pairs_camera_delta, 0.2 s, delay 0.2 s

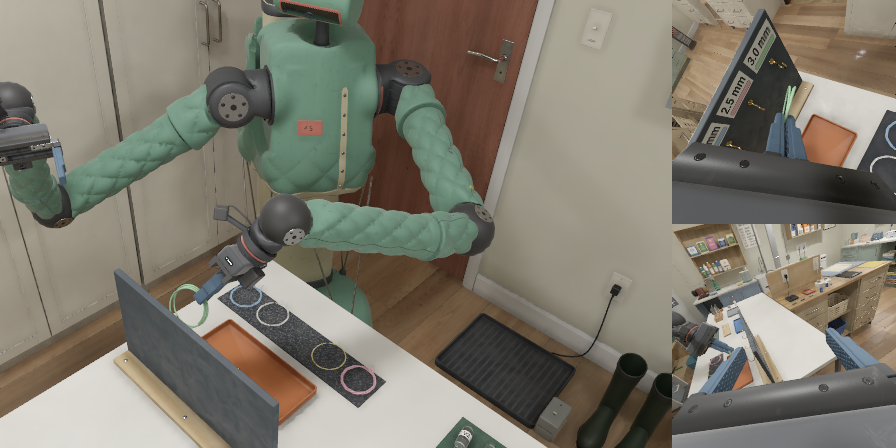R -533 -70 1052, 40 74 -54, -90 22 -37, 110. L -234 127 1088, -72 64 26, 30 -4 95, 2. Camera 1799, 8 -80 -60

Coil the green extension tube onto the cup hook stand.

R: position x=+0 y=+0 z=+0 rotation rx=-0.1 ry=+0.0 rz=+0.1 | L: position x=-47 y=-20 z=+20 rotation rx=+0.0 ry=+0.0 rz=+0.2 grip=-2
